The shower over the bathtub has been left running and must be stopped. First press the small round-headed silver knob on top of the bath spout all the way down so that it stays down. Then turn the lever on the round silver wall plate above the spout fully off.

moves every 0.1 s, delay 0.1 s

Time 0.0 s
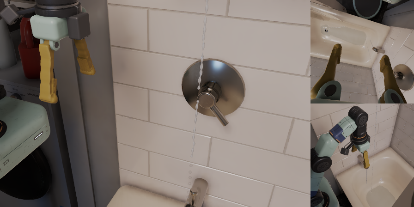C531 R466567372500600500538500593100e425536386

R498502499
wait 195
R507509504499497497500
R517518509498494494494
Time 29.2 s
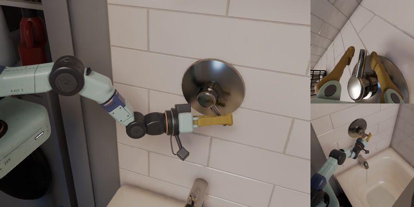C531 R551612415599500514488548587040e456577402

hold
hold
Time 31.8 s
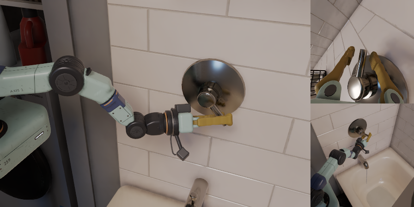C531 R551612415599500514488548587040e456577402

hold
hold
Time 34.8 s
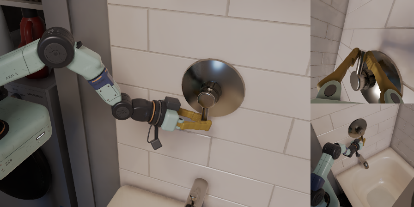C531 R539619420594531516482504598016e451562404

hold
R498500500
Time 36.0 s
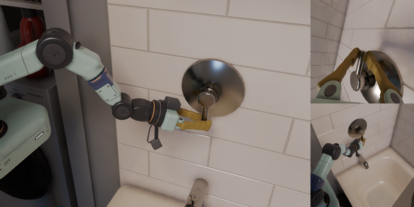C531 R539619420594531516482504598016e451562404

hold
hold
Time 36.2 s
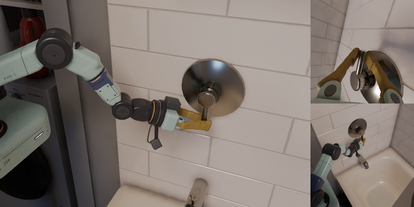C531 R539619420594531516482504598016e451562404

hold
hold
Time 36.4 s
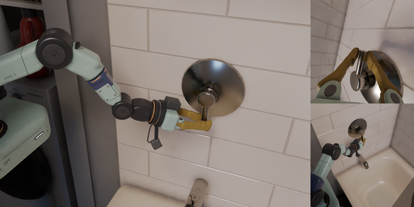C531 R539619420594531516482504598026e451562404

hold
hold
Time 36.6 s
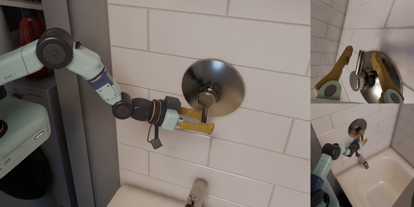C531 R539619420594531516482504598050e451562404

R491500497
R479500496500499499500
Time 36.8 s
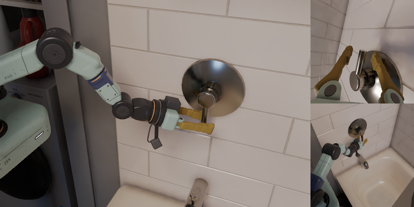C531 R539618420594531516482504598050e451562404

R469499494
R463500490500501500500
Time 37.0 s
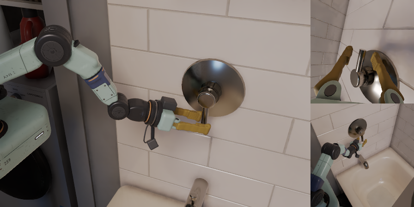C531 R535618419594531516481504598050e450560403

R462500487500502500500
R464501484500502500500
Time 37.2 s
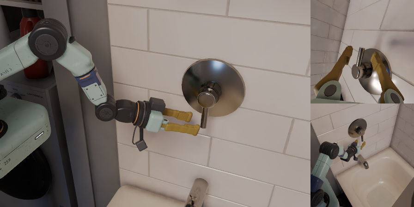C531 R528618417594531516482504598050e448556403

R470501484500503499500
R478501486500503499500
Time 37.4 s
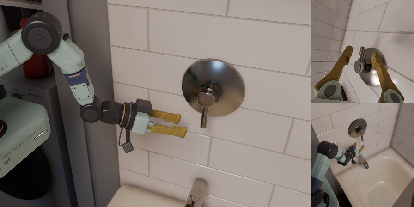C531 R520618414594531515483504598050e446553402

R487502491
R495502495
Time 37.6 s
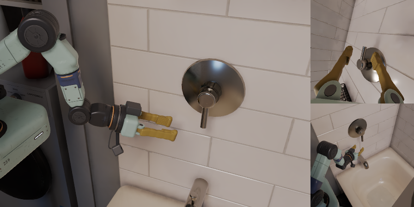C531 R515618411594531513485504599050e445552401

R499501498
hold
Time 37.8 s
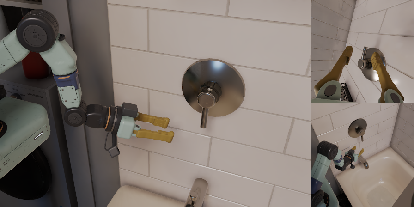C531 R513618410594530513486504599050e445552400

hold
hold
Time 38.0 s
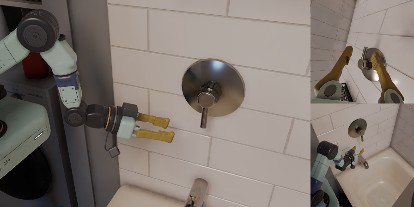C531 R514618410594530512486504599050e445552400

hold
hold
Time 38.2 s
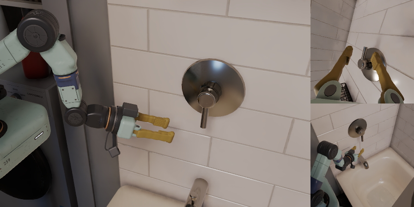C531 R514618410594530512486504599050e445552400

hold
R499501499
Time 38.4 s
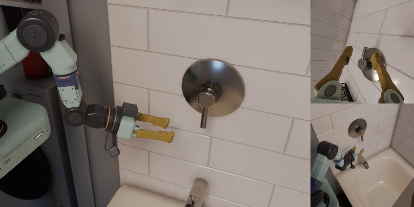C531 R513618410594530512486504599050e445552400

hold
hold
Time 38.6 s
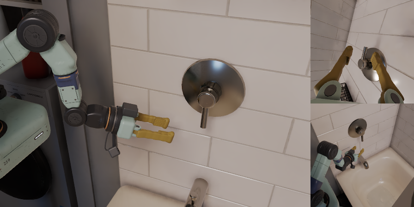C531 R513618410594530512486504599050e445552400

hold
hold
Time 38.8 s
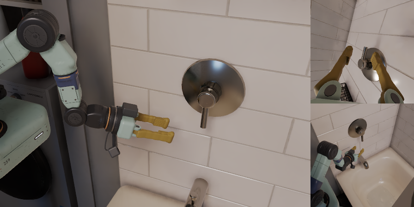C531 R513618410594530512486504599050e445552400

hold
hold
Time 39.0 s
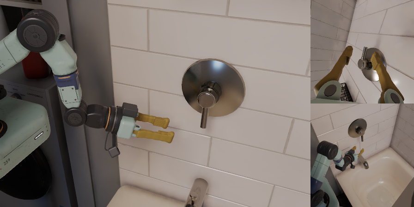C531 R513618410594530512486504599050e445552400

hold
hold
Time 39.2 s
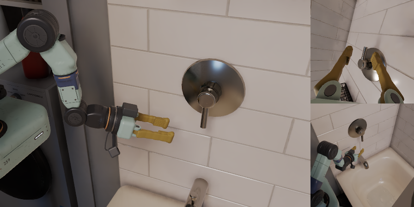C531 R513618410594530512486504599050e445552400

done
